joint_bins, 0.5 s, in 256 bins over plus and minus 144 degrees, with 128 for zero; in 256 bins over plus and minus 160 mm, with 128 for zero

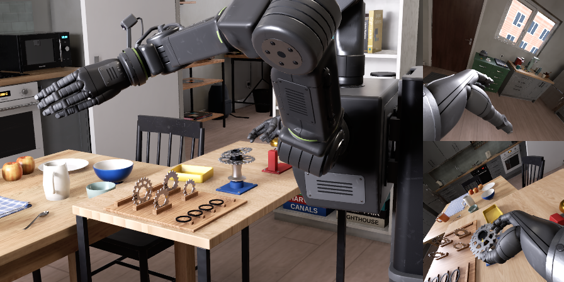R joints 134 119 -127 103 107 -48 42, 425 -483 155, 41 78 -47, 79 -56 -24, 48, tips 13 9 104, 20 69 105, 6 69 105, -9 34 55, -18 33 50. L joints 18 133 1 133 63 -71 169, 449 405 425, 89 4 -45, 4 -100 0, 81, tips 13 10 103, 18 -89 104, 3 -89 105, -11 -90 102, -24 -88 86. Torso joints 692. Base. Camera -186 1182 567, 41 -88 -23, -91 -41 -3

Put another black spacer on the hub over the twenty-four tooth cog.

133 121 123 124 130 124 103 151 128 128 128 128 128 128 128 128 128 128 128 128 128 128 128 128 128 128 128 128 128 128 255 128 128 128 128 128 128 128 128 128 128 128 128 128 128 128 129 128 128 128
